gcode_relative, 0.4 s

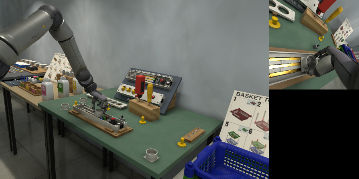R 530 -100 63, -7 7 -100, 71 -70 -10, 24, tips 13 14 105, 12 63 105, 6 38 52, -9 36 47. Base. Camera -62 -843 433, 73 63 -26, 67 -74 5

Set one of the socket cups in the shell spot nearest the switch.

G91 G1 X-0.6 Y-0.9 Z-3.8 A0.5 B-0.2 C-0.1 S9.1
